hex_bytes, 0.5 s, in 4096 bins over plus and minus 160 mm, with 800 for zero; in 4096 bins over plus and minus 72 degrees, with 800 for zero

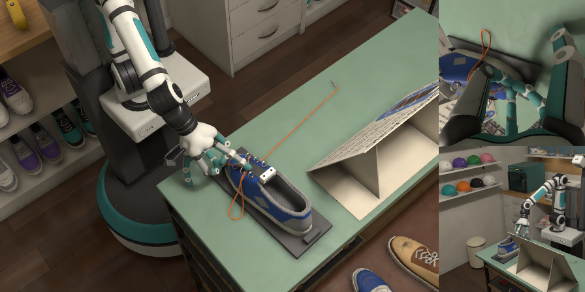R -86 1059 683, 47 84 -27, 21 20 96, 1, tips 0 -8 133, 93 -30 143, 5 5 132, -7 8 133, -93 -31 143. Base. Camera 1114, -7 81 58, 100 8 0

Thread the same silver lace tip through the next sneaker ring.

7F47E57BB7F4804806FF5800800800800800800800800800800800800800800800800800800
